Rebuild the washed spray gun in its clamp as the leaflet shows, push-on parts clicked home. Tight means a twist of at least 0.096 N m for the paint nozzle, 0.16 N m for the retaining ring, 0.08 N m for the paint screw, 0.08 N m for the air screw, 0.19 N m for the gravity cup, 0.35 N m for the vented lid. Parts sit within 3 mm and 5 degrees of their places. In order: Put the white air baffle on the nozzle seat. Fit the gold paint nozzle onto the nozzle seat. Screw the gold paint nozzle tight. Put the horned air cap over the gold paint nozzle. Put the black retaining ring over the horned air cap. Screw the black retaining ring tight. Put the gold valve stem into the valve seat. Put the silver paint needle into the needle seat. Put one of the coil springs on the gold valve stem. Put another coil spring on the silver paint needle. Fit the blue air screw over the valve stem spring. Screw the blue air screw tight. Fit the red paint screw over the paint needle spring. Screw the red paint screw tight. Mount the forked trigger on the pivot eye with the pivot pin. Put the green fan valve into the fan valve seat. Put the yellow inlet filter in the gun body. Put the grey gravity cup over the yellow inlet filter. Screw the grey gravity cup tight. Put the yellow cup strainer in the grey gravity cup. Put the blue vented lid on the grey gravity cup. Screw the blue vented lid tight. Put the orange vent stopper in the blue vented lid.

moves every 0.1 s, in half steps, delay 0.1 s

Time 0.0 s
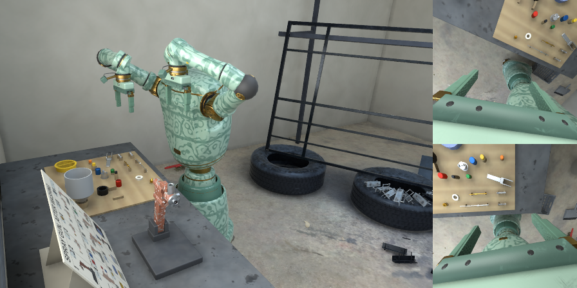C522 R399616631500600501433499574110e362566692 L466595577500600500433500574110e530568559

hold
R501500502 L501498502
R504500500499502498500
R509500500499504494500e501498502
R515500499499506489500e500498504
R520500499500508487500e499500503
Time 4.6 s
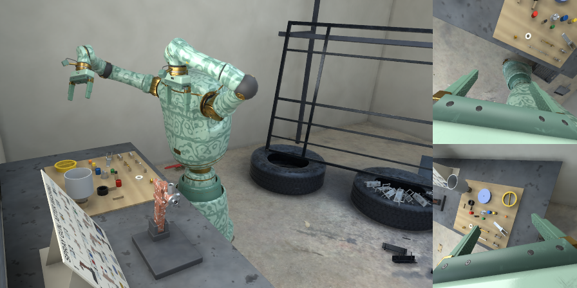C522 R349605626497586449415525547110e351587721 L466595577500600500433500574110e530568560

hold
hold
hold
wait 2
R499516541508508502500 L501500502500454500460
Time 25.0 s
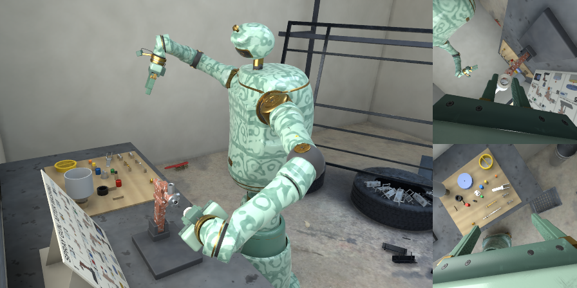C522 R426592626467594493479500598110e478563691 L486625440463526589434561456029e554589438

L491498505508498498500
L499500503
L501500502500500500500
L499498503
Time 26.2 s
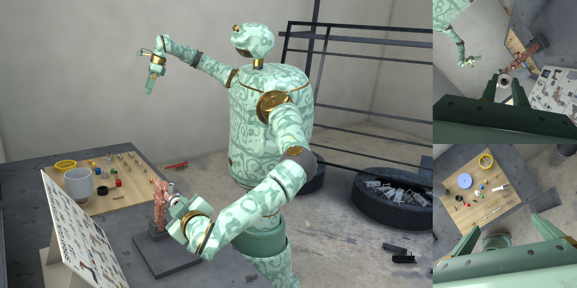C522 R426592626467594493479500598110e478563691 L479623448462519591435565460029e554588438

L497500506
hold
hold
L498500505
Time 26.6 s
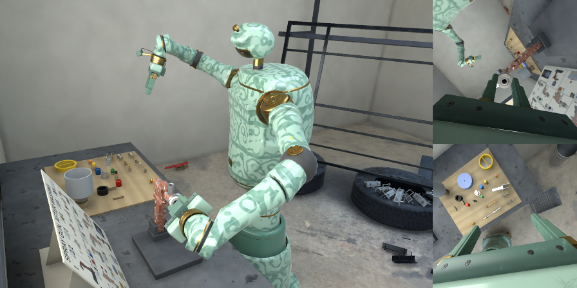C522 R426592626467594493479500598110e478563691 L478623449462519591435565460029e554588438

L496500509
hold
hold
hold
L498500505500500500518
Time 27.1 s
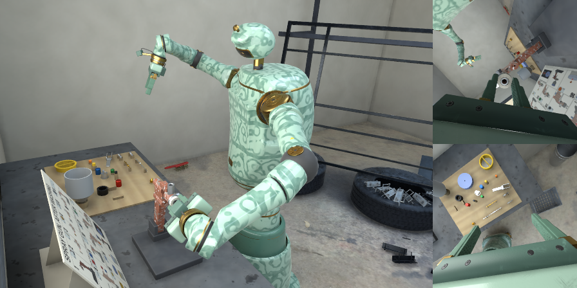C522 R426592626467594493479499598110e478563691 L478623449462519591435565460029e554588438

L499500503
L505500493
L513500482
L518500474
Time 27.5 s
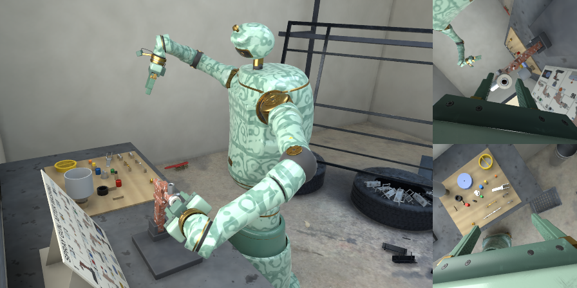C522 R426593627467594493479500598110e478563691 L479623448462519591435565460047e554588438

L518498474
L510498485
hold
hold
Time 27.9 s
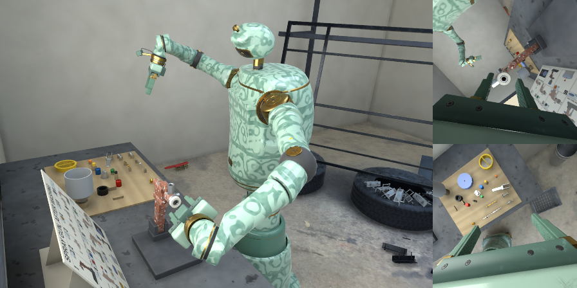C522 R426592626467594493479500598110e478563691 L481623444462519591435565460047e554589438

L540504490488504502503
L576508489476506506500
L572512525470506507500
L548518569470506507500
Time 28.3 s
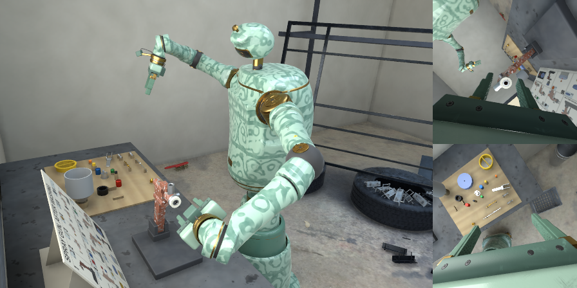C522 R426592626467594493479500598110e478563691 L491624443464528589433558454050e565582438

L518520594470508507500
L499520600472508506500
L486518598472508506500
L479516597472510506500
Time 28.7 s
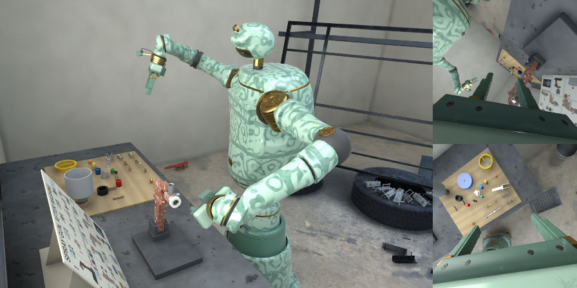C522 R426593626467594493479500598110e478563691 L494629463466546582427543446050e575574440

L473516598472510506500
L469518600471510504500
L468518597472510503500
L466518597473512505500
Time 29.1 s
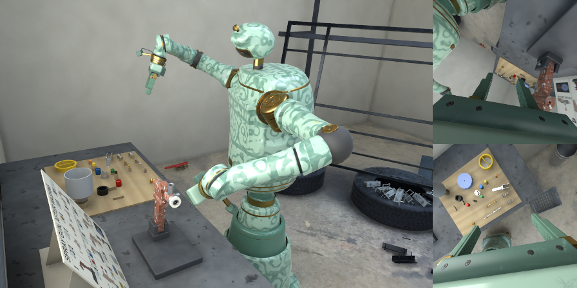C522 R426592626467594493479500598110e478563691 L489633485471562573421528445050e571576439

L465520596473514505500
L462520595472514503500
L459518594472512503500e401552501
L458518592474512502500e388550510
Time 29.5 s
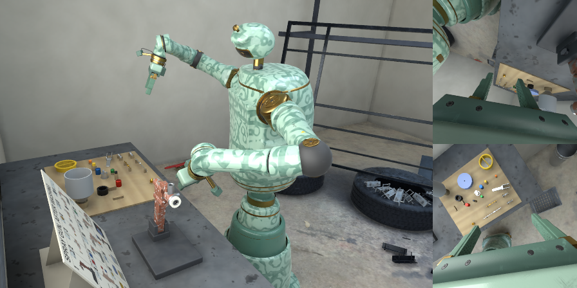C522 R426592626467594493479499598110e478563691 L481638506476575562415515449050e554587438

L456518591474514502500
L458522591473516501500
L457522589473516501500
L454522588473516501500
